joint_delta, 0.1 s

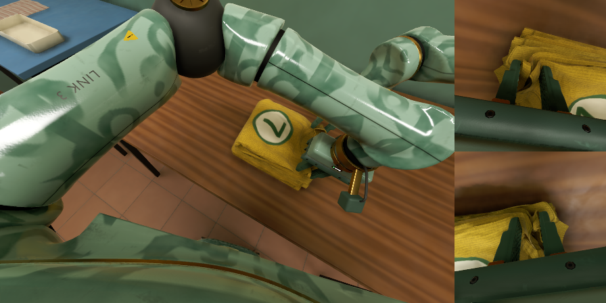R joints 123 39 -122 98 -89 71 45, 544 -176 54, 0 20 -98, -26 -95 -19, 25. L joints 114 -20 -103 85 126 -104 120, 392 -139 55, 15 15 -98, 25 95 19, 26. Torso joints 208. Base. Head 14 60. Camera 190 16 424, 48 12 -87, 24 -97 0

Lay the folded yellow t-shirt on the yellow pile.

R505497493499495510499507 L496502504502492508499507 B500500500 E499500
